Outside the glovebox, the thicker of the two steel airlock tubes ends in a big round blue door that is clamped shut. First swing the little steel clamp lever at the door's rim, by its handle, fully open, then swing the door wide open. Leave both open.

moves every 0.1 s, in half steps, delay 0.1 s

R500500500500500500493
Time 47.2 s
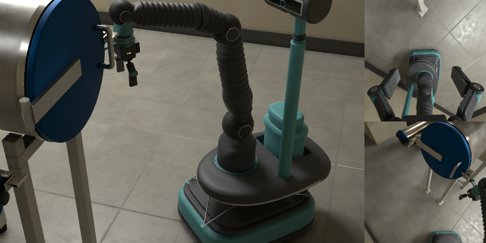C534 R451732653500600500455500589096e534706690

R510490492505496507500
R523476477516490517479
R540456460526484532500
R548444448535478544479
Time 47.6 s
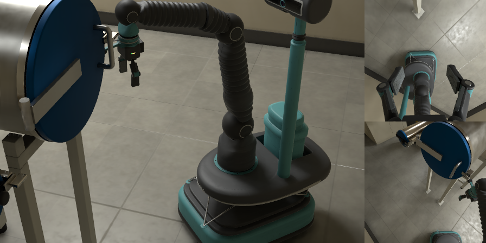C534 R457725647484598513449480584073e539705690

R550432443541476552500
R543432441544474553480
R535430444543474552500
R526432448545474551487
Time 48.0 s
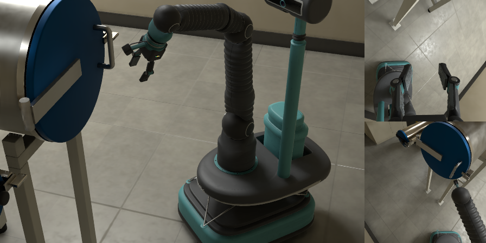C534 R465711636446577534451438561045e545705690

R516430450543474552500
R507430449543474552500
R500430452544474553500
R493430456545474553500
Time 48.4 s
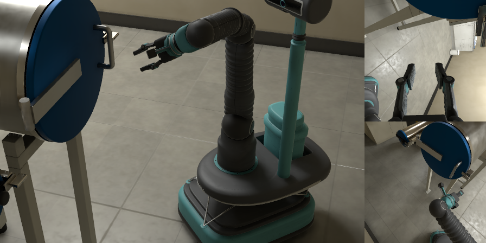C534 R467698626420544540468411533040e546705688

R486434460542476550500
R482442466537480543500
R483456475529484534500
R485470485521488524500
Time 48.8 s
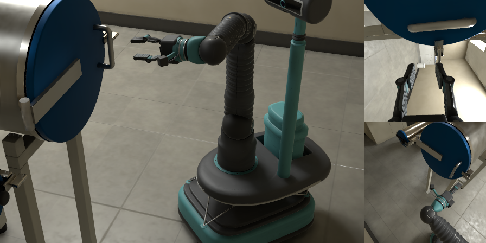C534 R464685619406508534494400505040e547705689

R488484492512492514500
hold
hold
hold
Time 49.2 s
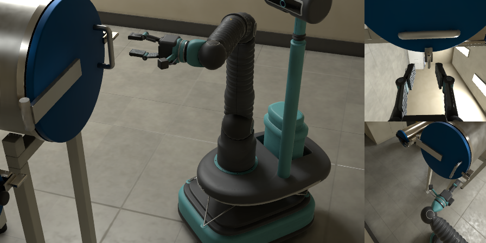C534 R463683618405500531500400500040e547705690

hold
R497500503
R486496512
R471492523
R456490531
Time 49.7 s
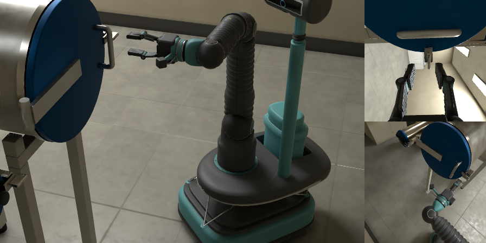C534 R460682620405500531500400500040e547705691

R449490534
R452492526
R463496515500500500460
R477500507
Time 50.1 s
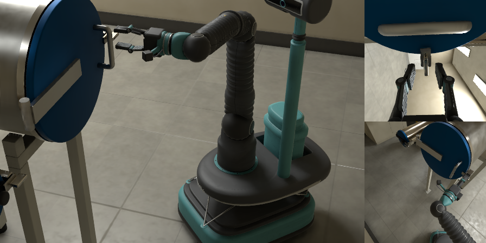C534 R450681626405500531500400500040e547704692

R486500503
hold
hold
hold
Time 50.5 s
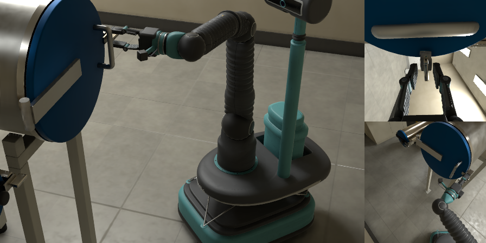C534 R449681626405500531500400500013e547705692

hold
hold
hold
hold
R501504502469500508500
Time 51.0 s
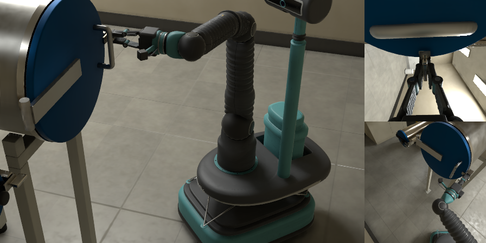C534 R449681626405500531501400502009e547704692

R501504502435500520500
R501504502409500527500
R500504500398500531500
R500504500390500532500
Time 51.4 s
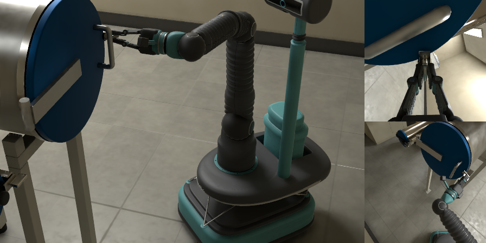C534 R449680626405499531521423561009e547704692

R500504500390500532500
R500504500397500529500
R500506500409498527500
R500506500430498520500
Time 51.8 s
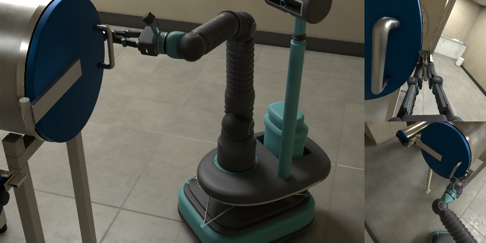C534 R449680627405499531530478593009e547704692

R500506500453500513539
R500506500474500506500
hold
hold
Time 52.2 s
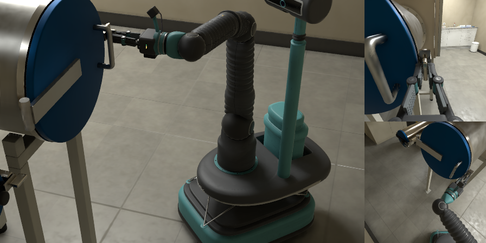C534 R449681626405500531531501595023e547705692

hold
hold
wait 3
R521500493
R541500483502500499500
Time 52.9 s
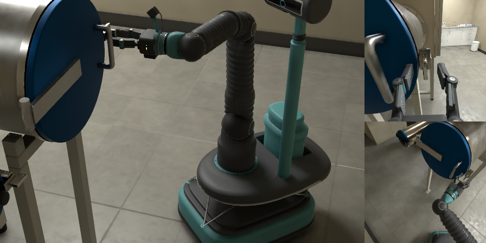C534 R449681626405500531531501595048e547704692

R548502465
R539504447
R523506434
R505508433
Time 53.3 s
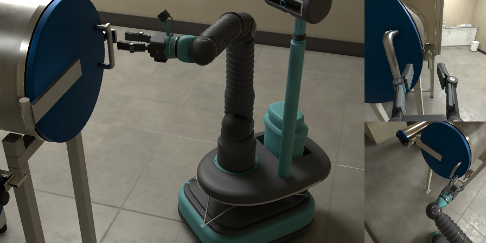C534 R458682616405500531531500595048e545705686

R483510442
R463508457
R448508478
R445506497500500500460
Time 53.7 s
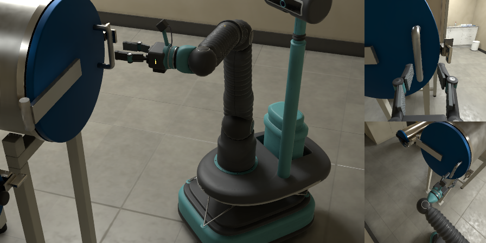C534 R453683607405500531531500595048e541707676

R457502507500500500460
R474500506500500500460
R490500502
R496500502
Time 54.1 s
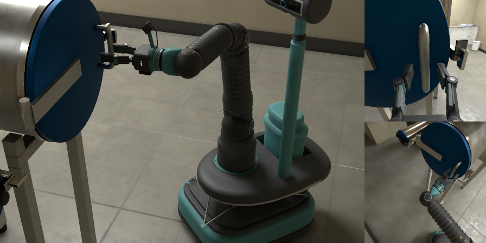C534 R445684608405500531531500595036e539707675

R500500500500500500465
hold
hold
hold
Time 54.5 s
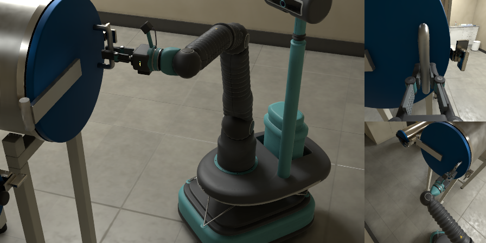C534 R445684608405500531531500595015e539707675

hold
R510500494500498500500
R523500488
R538500478500496500500
R551500471
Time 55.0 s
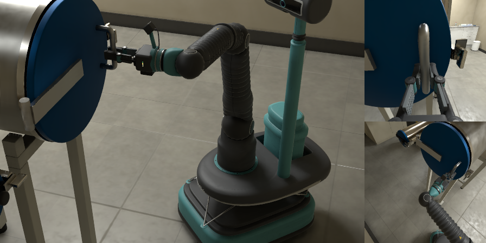C534 R449684606405500531531500595015e540707674

R565500458500494500500
R576500447500492500500
R578500438
R574500433500492500500
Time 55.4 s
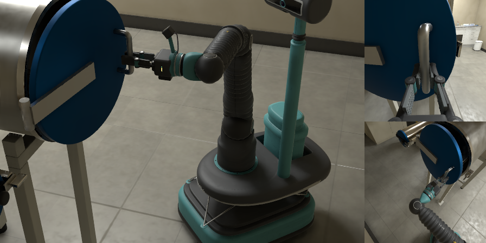C534 R466684594404500528528500596015e543708670

R570500428500492500500
R566500425501490502500
R562500420
R557500418500492500500
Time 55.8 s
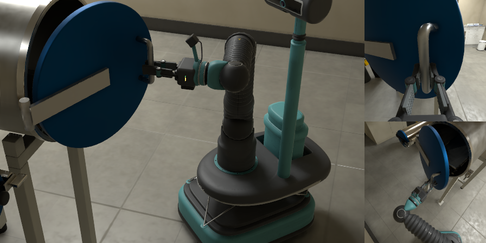C534 R480684579403500524524501597015e545712659

R553500413502492499500
R547500414502490499500
R537500422
R527500435503494501500
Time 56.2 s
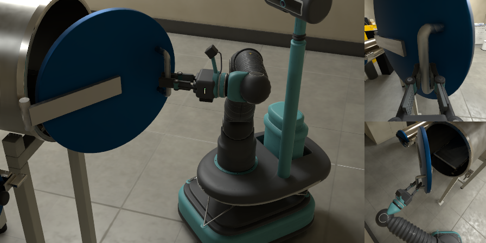C534 R488684565402501520520501598015e548720642

R519500451503494501500
R512500465502496499521
R507500480502496499500
R504500488
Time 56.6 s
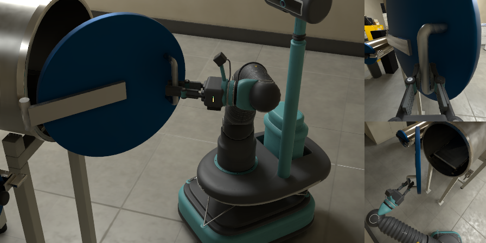C534 R491684557402500519519500598015e549726633

hold
hold
hold
hold
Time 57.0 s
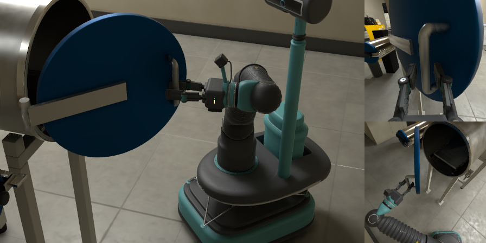C534 R492684556402500518518500598036e549726633

R500500500
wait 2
R527498502500490500500
R555498508499480498500
R571494531499472498500
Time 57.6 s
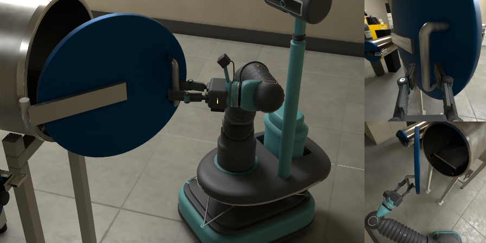C534 R497684557401500511511500599036e552722639

R570496554500468496500
R552494578500466496500
R529496586500464496500
R502496590500460494500
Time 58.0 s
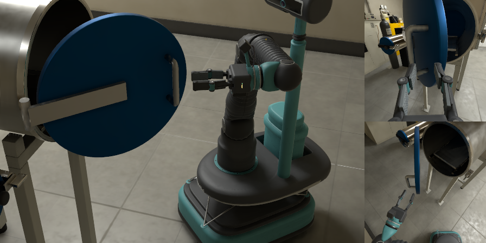C534 R508683572401502483483500599036e553708670

R483496589501454493500
R460496581503450492500
R441496567503448492500
R429498542503450492500
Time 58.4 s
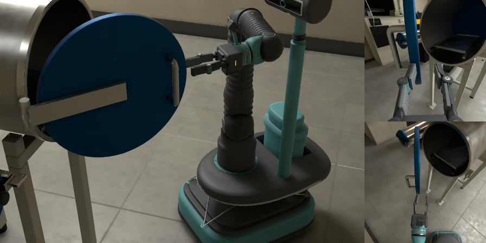C534 R501683587411506454454500589036e549705706

R427498511505450491500
R434496477504454494500
R448492452503458497500
R463494435502462499500
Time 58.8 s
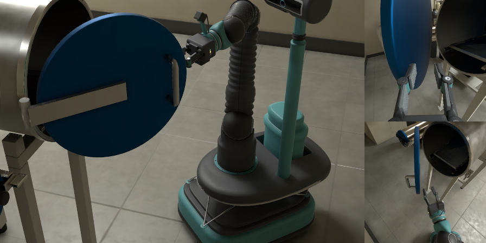C534 R488682584431511428428500569036e554706714

R484496431502466499500
R506496424502470499500
R520498407502476499500
R526500396502482499500
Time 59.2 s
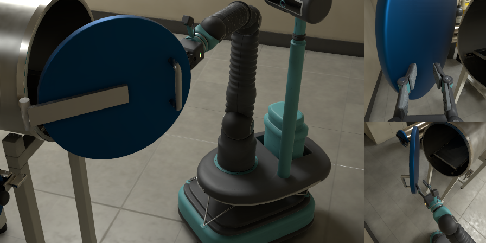C534 R488681569448512416415500553035e552705703

R529502393502486499500
R528502394500488500500
R521502394496492502500
R517502394494494502500
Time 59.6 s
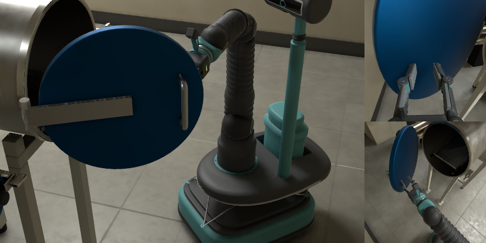C534 R493682547455512412411500545036e546705686

R512502393494496502500
R508500393494498502500
R503500391494500502500
R500502396493500503500
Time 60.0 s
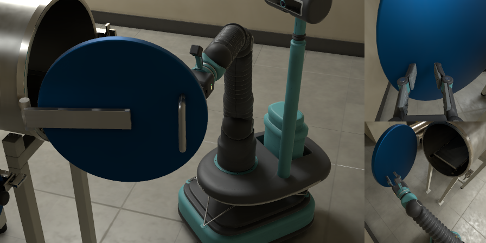C534 R495682524456509411410500544036e542710664

R498502406493500505500
R497500419493500503500
R496500432494500502500
R496500448494500502500
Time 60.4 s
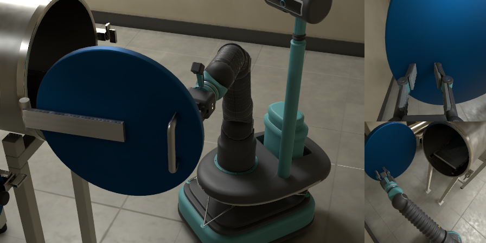C534 R495682507456505410410500544036e538719645

R496498463
R496498476496500502500
hold
hold
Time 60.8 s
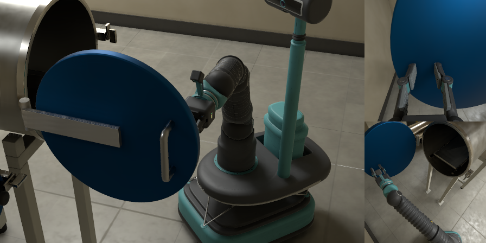C534 R494682501456502410410500544036e537723638

hold
hold
R508500518502502499540
R518498538504502498540
R530494561507500497540
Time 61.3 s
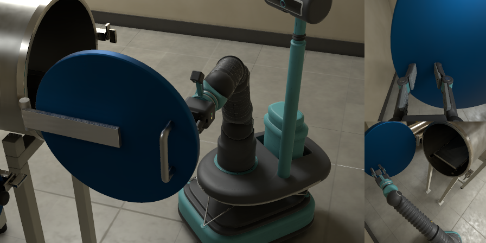C534 R496682505455503411411500545038e539720643

R534500572509500496540
R535498574509500496540
R531500565509500496528
R522500549509500496500
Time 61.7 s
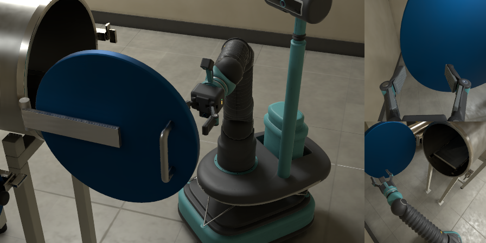C534 R503682519456509411410500545078e543712659

R516500534
R509500518
hold
hold
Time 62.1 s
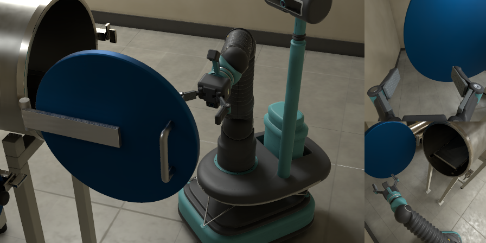C534 R505682524456512411410499545096e544710664

hold
hold
hold
hold
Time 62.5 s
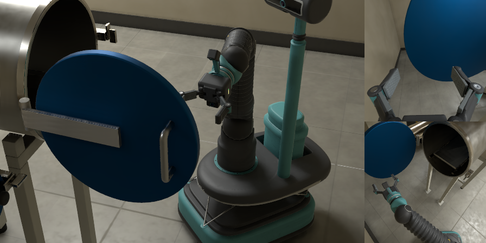C534 R505682524456512411410499545096e544710664

hold
hold
hold
hold
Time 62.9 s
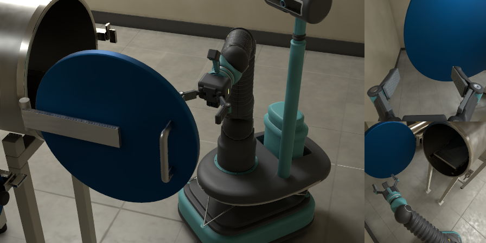C534 R505682524456512411410499545096e544710664

done
